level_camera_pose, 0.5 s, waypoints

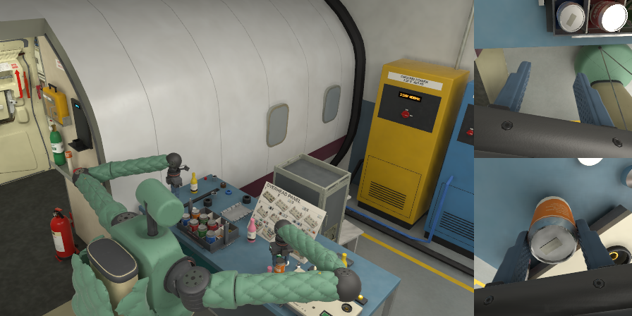R 254 1360 1516, 0 100 -1, 97 0 26, 51. L -312 1207 1888, 0 100 0, 50 0 -87, 50. Base. Camera 1447, 1 46 89, 100 -3 0
R563840629500600499597500526051 L422802722500600500550500413050 B500500500

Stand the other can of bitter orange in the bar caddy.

R557801635500600499597500526043
